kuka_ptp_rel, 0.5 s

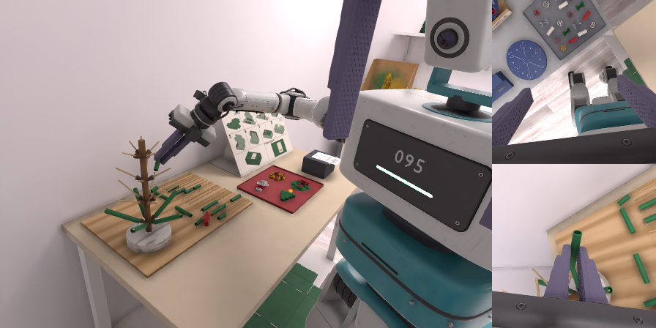R joints 122 109 -115 127 -126 73 -63, 419 -545 210, 58 -32 -74, -79 -2 -61, 11. L joints 158 22 -118 82 150 -104 52, 353 122 502, 0 0 -100, 0 -100 0, 128. Torso joints 376. Base. Camera 544 249 581, -41 -80 -43, -91 42 8

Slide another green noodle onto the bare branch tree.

R: PTP_REL {A1 -0.59, A2 -1.59, A3 -1.17, A4 0.52, A5 -1.40, A6 -0.13, A7 3.11}
R: GRIP(0.2)
